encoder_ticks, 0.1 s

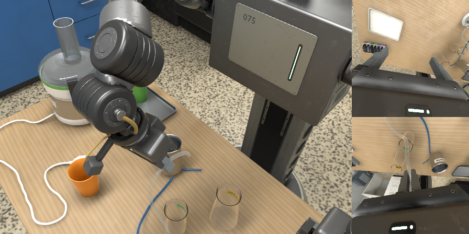R joints 123 -7 -125 68 -50 68 -8, 511 39 205, -38 20 -90, 6 -97 -24, 6. L joints 138 39 -128 96 -84 35 137, 511 368 252, 0 0 -100, 0 -100 0, 110. Torso joints 582. Camera 761 315 722, -49 -49 -72, -71 70 1
3447,1968,625,2827,1480,2827,1952,6,3623,2487,597,3137,1097,2451,3603,110,582

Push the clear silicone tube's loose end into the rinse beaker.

3468,1965,559,2860,1515,2863,1852,0,3623,2487,597,3136,1097,2451,3603,110,582
